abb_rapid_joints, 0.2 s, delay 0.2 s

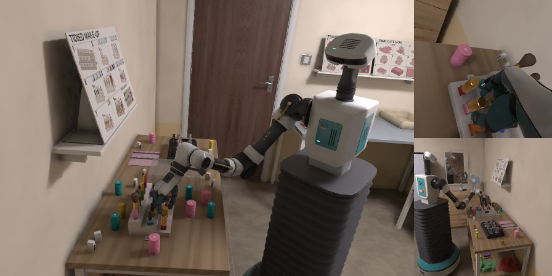R joints 29 18 92 18 -79 1, 584 -342 77, 4 0 -100, 100 0 4, 19, tips 15 24 125, 15 71 126, 7 45 68, -10 40 60, -21 39 54. Torso joints 312. Base. Camera 1157 355 751, -68 -62 -39, -69 72 8
MoveAbsJ [29.3,18.4,92.4,17.9,-78.7,0.6], vmax, fine, tool0;
g_MoveTo 19.0;
Set_thumb [15.4,23.7,124.5];
Set_index [15.4,70.7,125.5];
Set_middle [6.6,44.8,67.9];
Set_ring [-10.2,40.3,60.0];
Set_little [-21.3,39.2,54.3];
Set_torso [312.3];
Set_base [0.0,0.0,0.0];

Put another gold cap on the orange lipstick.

MoveAbsJ [33.0,20.4,96.1,20.1,-86.7,1.5], vmax, fine, tool0;
Set_thumb [15.5,23.0,124.5];
Set_index [15.4,70.3,125.4];
Set_middle [6.6,43.6,74.5];
Set_ring [-10.2,40.0,65.5];
Set_little [-21.1,38.8,59.1];
